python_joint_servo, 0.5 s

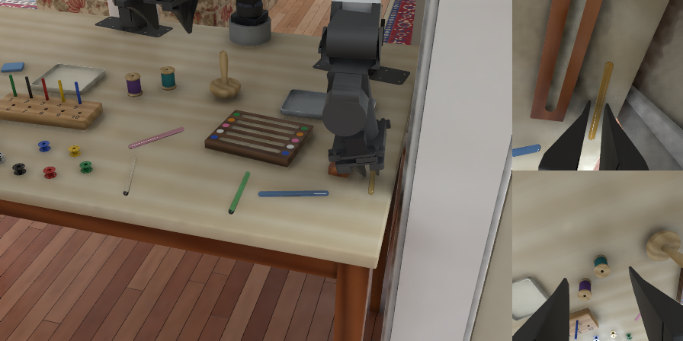R joints 48 15 88 72 91 46, 261 -34 896, 8 5 -100, -4 100 5, 75. L joints -16 42 73 65 104 0, 432 450 794, -7 23 -97, -26 94 24, 18. Camera 1263 689 1366, -73 -39 -56, -46 89 -2
right.servo_j([0.841, 0.259, 1.540, 1.249, 1.597, 0.806])
right.gripper.move(0.075)
left.servo_j([-0.282, 0.727, 1.277, 1.138, 1.808, -0.008])
left.gripper.move(0.018)

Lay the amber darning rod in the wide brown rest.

left.servo_j([-0.282, 0.725, 1.285, 1.131, 1.805, -0.007])
left.gripper.move(0.000)
